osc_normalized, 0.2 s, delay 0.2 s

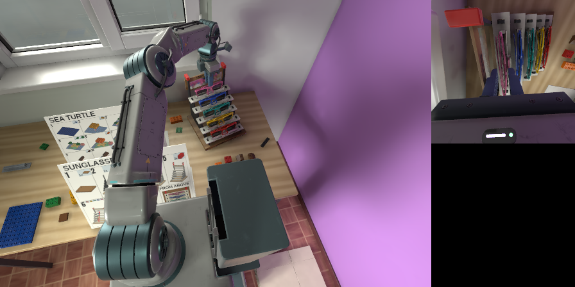R -190 -645 240, 0 1 -100, -31 95 1, 19. Base. Head -100 57. Camera -89 81 868, -10 -53 -84, -98 18 0

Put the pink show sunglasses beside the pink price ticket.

[0.000, 0.000, 0.000, 0.000, 0.000, 0.000, 0.66, 0.000, 0.000, 0.000, 0.000, 0.000]
